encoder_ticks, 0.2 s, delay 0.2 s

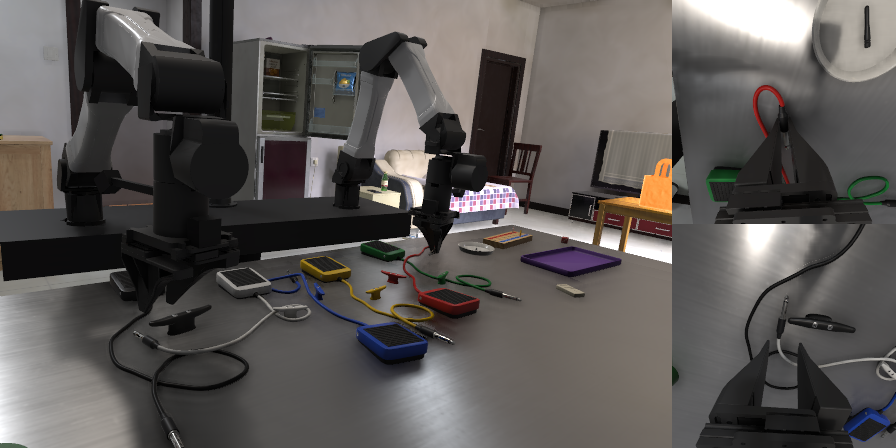R joints 4 52 56 72 91 -15, 495 -287 862, 0 -1 -100, -32 95 -1, 33. L joints -7 13 129 37 86 -71, 319 363 813, 1 -6 -100, 90 43 -2, 9. Camera 1053 -434 1088, -80 57 -22, 57 82 7
2088,2635,2688,2871,3080,1878,33,1968,2201,3516,2473,3031,1236,9

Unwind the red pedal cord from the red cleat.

2088,2636,2687,2871,3080,1877,33,1967,2201,3516,2471,3033,1236,26
